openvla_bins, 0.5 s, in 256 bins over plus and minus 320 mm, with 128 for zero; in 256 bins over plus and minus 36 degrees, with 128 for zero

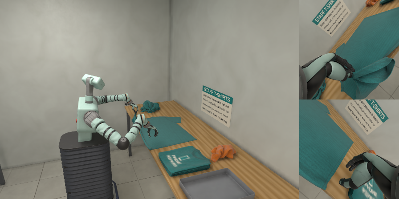R 24 310 1716, 1 95 31, 95 -10 28, 34, tips 12 16 104, 18 63 105, 3 63 105. L -155 142 2160, 1 95 30, -99 5 -14, 0, tips 12 -45 100, 19 -46 105, 4 -40 103. Base. Camera 960, -1 -95 -31

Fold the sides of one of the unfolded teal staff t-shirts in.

140 122 132 128 128 128 156 128 124 128 128 132 128 128 132 128 147 121 133 128 125 127 0 128 128 128 128 128 128 128 128 128 128 128 128
